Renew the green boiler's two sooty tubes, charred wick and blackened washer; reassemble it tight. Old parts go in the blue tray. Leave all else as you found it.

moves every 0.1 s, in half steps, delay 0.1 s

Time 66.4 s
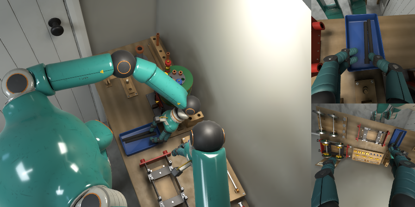C561 R527720317500600499439501579126t500425646i512574647m488574647e525689249 L499809384443581485475500597023t500520646i512480647m488480646e472722409

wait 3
L498474501503500485500
L496446501508500471500
L492420503511500461500
L488414504511500456500t500501500m500499500
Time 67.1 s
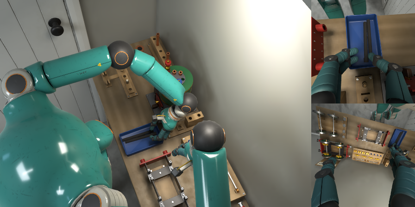C561 R527720318500600499439501579126t500425646i512574647m488574647e525689249 L499803385452587488475500597022t500520646i512481647m488481647e470710413

L477416526509500460500t500502500i500498500m500498500e433362524
L457430556506500475500
L447446582503500488500
L444462594
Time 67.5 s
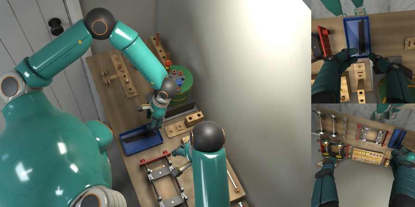C561 R527720317500600499439501579126t500425646i512574647m488574647e525689249 L494786391479598495475500597025t500522646i512480647m488479647e456682419

L453466602502496499500
L464468607503492498500e423484567
L476472610505488494500e422502573
L491478613507482489500e425516570
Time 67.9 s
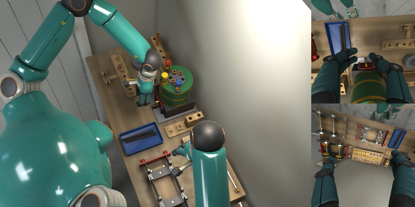C561 R527720317500600499439501579126t500425646i512574647m488574647e525689249 L484778412483598495472500596026t500522646i512479647m488479647e439675434

L511478615509478485500e434524561
L522482614509476483500e451524545
L534492610508476484500
L549494603507480487500
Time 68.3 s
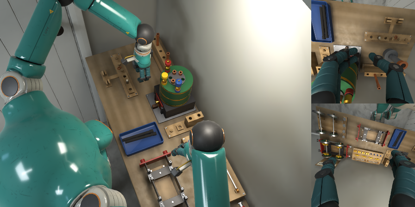C561 R526720318500600499439501579126t500425646i512574647m488574647e525689249 L485773434492600498459499591026t500522646i512479647m488479647e425680447

L565500594506486488500
L577508580504492492500
L579512566502496496500
L572512551502498499500
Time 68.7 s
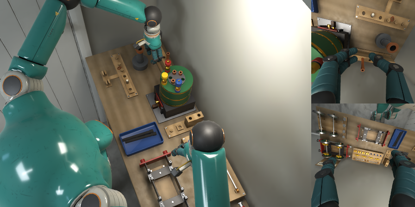C561 R526720317500600499439501579126t500425646i512574647m488574647e525690249 L500773459503600501447500585026t500522646i512479647m488479647e430687449

L557510537
L541506527
L525504516
L511502507
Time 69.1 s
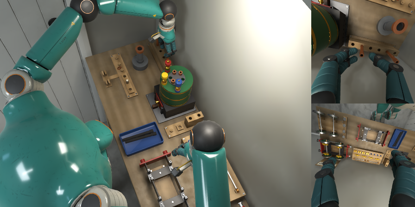C561 R527720317500600499439501579126t500425646i512574647m488574647e525690249 L512775468503600502446500584026t500522646i512479647m488479647e442698447

hold
hold
hold
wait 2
L501518502
